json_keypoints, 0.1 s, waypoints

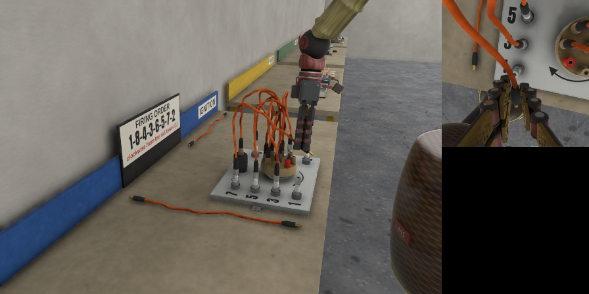R 357 -325 189, 8 16 -98, -13 -98 -17, 13. Base. Camera 618 663 572, -3 -93 -37, -100 2 1
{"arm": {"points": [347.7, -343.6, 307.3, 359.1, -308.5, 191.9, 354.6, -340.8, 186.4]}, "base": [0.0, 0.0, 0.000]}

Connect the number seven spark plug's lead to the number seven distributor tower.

{"arm": {"points": [248.3, -415.8, 292.8, 302.2, -391.6, 187.9, 302.8, -411.5, 185.5]}, "base": [0.2, 0.6, 0.000]}
